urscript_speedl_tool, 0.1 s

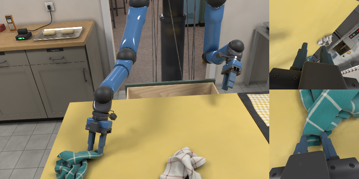R -212 722 695, -21 83 -52, -92 0 38, 36. L 398 641 977, -35 56 -75, 25 -71 -66, 33. Base. Camera 1547, -4 54 84, 100 7 0

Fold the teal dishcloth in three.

speedl(in_tool([-0.002, -0.001, 0.019, 0.00, 0.00, 0.00]), a=5) # right
rq_move(156) # right
speedl(in_tool([0.000, 0.000, 0.000, 0.00, 0.00, 0.00]), a=5) # left
rq_move(164) # left
set_base([0.000, 0.000, 0.00])
